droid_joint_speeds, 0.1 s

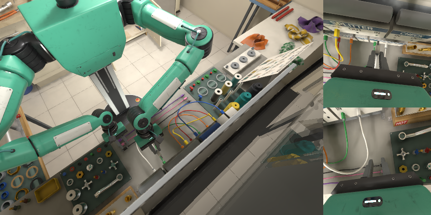R joints 92 36 -127 128 -146 69 -69, 490 -152 136, 50 1 -87, 0 -100 0, 24. L joints 94 11 -107 95 -118 71 -91, 638 -46 241, 49 -2 -87, -5 -100 -1, 13. Torso joints 786. Base. Camera 756 -107 923, -35 28 -89, 63 78 0

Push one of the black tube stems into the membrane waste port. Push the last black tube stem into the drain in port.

[-0.05, 0.12, -0.08, 0.29, -0.15, 0.17, 0.10, 0.78, -0.10, -0.37, 0.01, -0.34, 0.00, 0.02, 0.04, 0.99, 0.000, 0.000, 0.000, 0.00]
